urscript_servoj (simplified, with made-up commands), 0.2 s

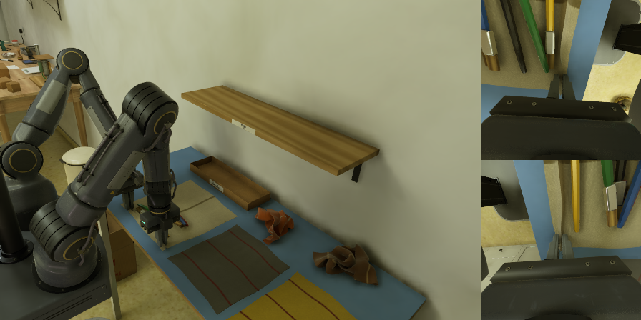R joints -9 36 4 129 -51 29 -30, 334 -135 13, 0 0 -100, 100 0 0, 6. L joints 3 43 25 126 -63 40 -14, 337 99 13, 0 0 -100, -100 0 0, 5. Torso joints 522. Base. Camera -74 -911 784, 60 64 -48, 75 -66 6
right: servoj([-0.1505, 0.6330, 0.0720, 2.2507, -0.8887, 0.5020, -0.5261])
right: rq_move(242)
left: servoj([0.0487, 0.7426, 0.4344, 2.2008, -1.1063, 0.7056, -0.2477])
left: rq_move(243)
set_torso([0.522])
set_base([0.000, 0.000, 0.0000])

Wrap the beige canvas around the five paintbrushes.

right: servoj([-0.1516, 0.6461, 0.0618, 2.2499, -0.9005, 0.4894, -0.5185])
right: rq_move(238)
left: servoj([0.0471, 0.7534, 0.4226, 2.1992, -1.1240, 0.6966, -0.2377])
left: rq_move(239)
set_torso([0.521])
set_base([0.000, 0.000, 0.0001])
